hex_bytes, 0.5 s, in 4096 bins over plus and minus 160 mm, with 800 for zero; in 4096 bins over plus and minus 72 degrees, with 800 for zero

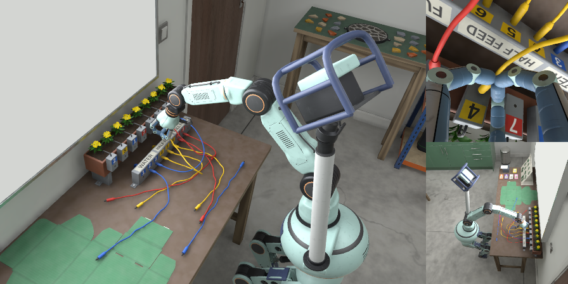R -137 1116 1317, -32 93 16, -44 0 -90, 0, tips 0 -11 133, 3 3 133, -7 5 133. Base. Camera 1228, 5 65 75, 100 -8 0

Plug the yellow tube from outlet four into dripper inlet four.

7777FC8288097B9803CEF80088375E7737B36E28957AE6FF800800800
